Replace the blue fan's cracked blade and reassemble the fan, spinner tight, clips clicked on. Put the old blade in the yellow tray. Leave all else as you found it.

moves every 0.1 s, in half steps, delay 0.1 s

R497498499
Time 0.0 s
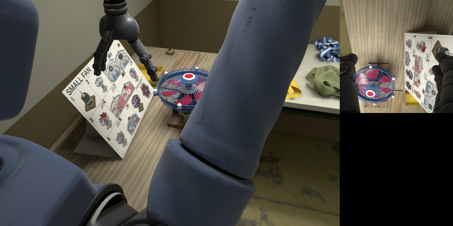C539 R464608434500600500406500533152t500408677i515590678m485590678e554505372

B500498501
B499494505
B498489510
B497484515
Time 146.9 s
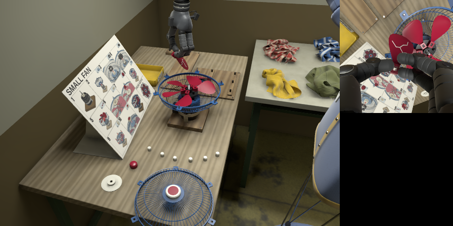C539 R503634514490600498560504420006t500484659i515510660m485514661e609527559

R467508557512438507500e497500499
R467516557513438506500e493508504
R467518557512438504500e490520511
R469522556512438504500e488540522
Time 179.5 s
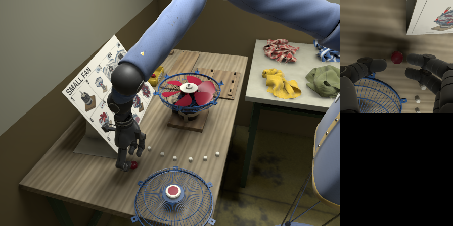C539 R460691422501600502532498595034t500471659i515527660m485528660e533558487

R503526498
R504532500
R503528501
R502524499
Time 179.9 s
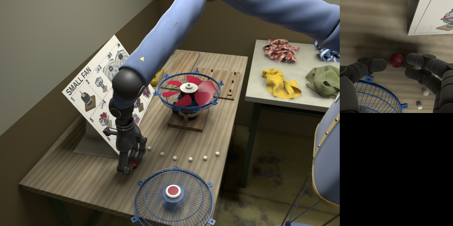C539 R460697422501600502532498595034t500471659i515527660m485528660e531562487

R501518497
hold
R502502499
R502500499
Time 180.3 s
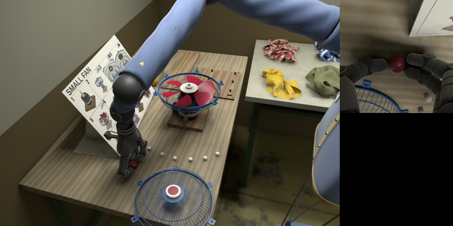C539 R460700422501600502532498595034t500471658i515527660m485528660e531564487

hold
Rt500505500i500496500m500496500
Rt500506500i500495500m500495500
Ri500495500m500495500
Rt500503500i500495500m500495500
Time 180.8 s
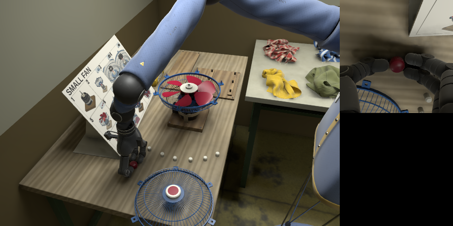C539 R460700422501600502532498595025t500476658i515523660m485524660e531564487

Ri500495500m500495500
Rt500502500i500495500m500495500
Rt500499500i500497500
Rt500502498i500497498m500498498
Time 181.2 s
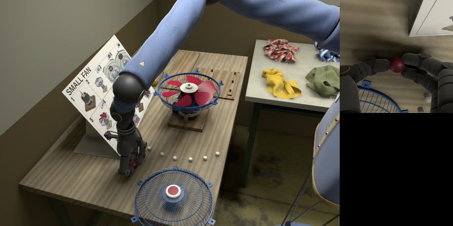C539 R460700422501600502532498595019t500477658i515519660m485519660e531564487

Rt500507496i500494497m500495497
Rt500511495i500492496m500493496
Ri500492496
Rt500510496i500490496m500491497
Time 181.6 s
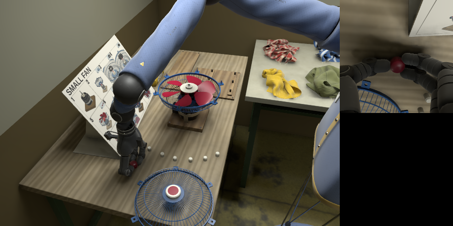C539 R460700422501600502532498595017t500479657i515519660m485518659e531564487

Rt500510496
Rm500491496
R502496499
R503482501500498500500
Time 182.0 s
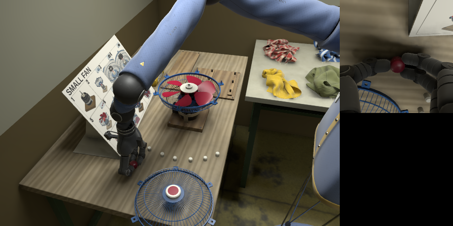C539 R460700422501600502532498595017t500479657i515519660m485518660e531564487

R507462503
R518436517500496500500
R531414533500492500500t500509496m500492496
R541400545500490500500i500491495
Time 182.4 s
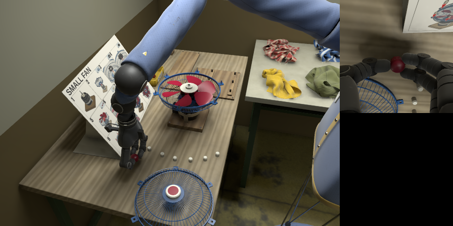C539 R463688426500600502529498596017t500479657i515519660m485518660e536555493

R545394552500488500500
R548394552499488498500
R548394552501488497500
R549396554501488497500e564428544
